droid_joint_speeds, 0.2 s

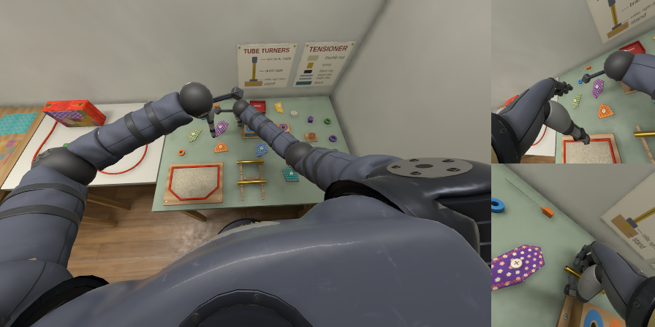R joints 35 8 -30 55 -3 -57 47, 669 -185 809, 0 0 -100, 95 -31 0, 11, tips 17 29 106, 18 65 108, 6 44 74, -10 40 66, -22 39 59. L joints 66 15 -78 104 31 -95 79, 518 -28 1036, 0 0 -100, -100 0 0, 96, tips 15 12 123, 21 -106 124, 4 -106 125, -13 -107 122, -28 -104 102. Torso joints 810. Base. Camera 108 -21 1500, 41 -14 -90, -33 -94 0

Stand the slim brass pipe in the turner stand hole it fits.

[0.01, -0.03, -0.01, -0.16, -0.04, 0.14, 0.04, 0.89, 0.000, 0.000, 0.000, 0.000, 0.000, 0.000, 0.000, 0.000, 0.000, 0.000, 0.000, 0.000, 0.000, 0.000, 0.000, 0.00, 0.00, 0.00, 0.00, 0.00, 0.00, 0.00, 0.00, 0.000, 0.000, 0.000, 0.000, 0.000, 0.000, 0.000, 0.000, 0.000, 0.000, 0.000, 0.000, 0.000, 0.000, 0.000, 0.000, 0.000, 0.000, 0.00]
